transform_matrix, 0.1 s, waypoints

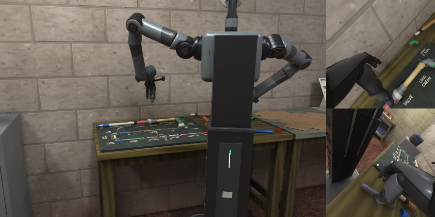R 207 -61 72, -1 0 -100, -47 88 0, 50, tips 17 13 124, 27 80 125, 6 80 125, -13 40 66. L 385 453 180, 0 1 -100, -99 -13 0, 96, tips 17 13 122, 29 -106 123, 6 -107 125, -18 -107 121. Base. Camera -1419 181 543, 97 11 -23, 11 -99 0
right matrix: -0.884 -0.468 -0.009 0.207 -0.468 0.884 -0.002 -0.061 0.009 0.002 -1.000 0.072; gripper: 0.050; thumb: 0.017 0.013 0.124; index: 0.027 0.080 0.125; middle: 0.006 0.080 0.125; ring: -0.013 0.040 0.066
left matrix: 0.134 -0.991 0.001 0.385 -0.991 -0.134 0.006 0.453 -0.006 -0.002 -1.000 0.180; gripper: 0.096; thumb: 0.017 0.013 0.122; index: 0.029 -0.106 0.123; middle: 0.006 -0.107 0.125; ring: -0.018 -0.107 0.121
base: 0.000 0.000 0.000

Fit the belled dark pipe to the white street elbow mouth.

right matrix: -0.888 -0.460 -0.008 0.207 -0.460 0.888 -0.003 -0.062 0.009 0.001 -1.000 0.072; gripper: 0.051; index: 0.026 0.080 0.125; middle: 0.006 0.081 0.125
left matrix: 0.134 -0.991 -0.001 0.385 -0.991 -0.134 0.008 0.452 -0.008 0.000 -1.000 0.180
base: 0.000 0.000 -0.001
